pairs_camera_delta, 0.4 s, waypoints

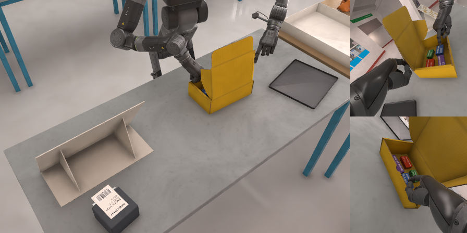R 95 -171 1599, -6 67 74, 93 31 -21, 0, tips 33 77 95, 28 110 122, 5 40 64, -10 38 59, -22 38 54. L 413 -285 1592, -12 84 53, 40 -45 80, 0, tips 33 -78 95, 26 -108 123, 5 -40 64, -10 -37 59, -22 -38 55. Base. Camera 1117, 1 -68 -73

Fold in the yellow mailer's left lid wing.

R: position x=-4 y=+8 z=+11 rotation rx=+0.3 ry=-1.5 rz=+1.3 thumb thumb_x=+0 thumb_y=-12 thumb_z=+13 index index_x=+0 index_y=+0 index_z=+0 middle middle_x=+0 middle_y=+0 middle_z=+0 ring ring_x=+0 ring_y=+0 ring_z=+0 little little_x=+0 little_y=+0 little_z=+0 | L: position x=-62 y=+26 z=-13 rotation rx=-7.8 ry=-8.5 rz=-4.6 thumb thumb_x=+0 thumb_y=-1 thumb_z=-1 index index_x=+4 index_y=-3 index_z=-2 middle middle_x=+0 middle_y=+0 middle_z=+0 ring ring_x=+0 ring_y=+0 ring_z=+0 little little_x=+1 little_y=+1 little_z=+1 | base forward=+0 left=+0 turn_left=+0.0
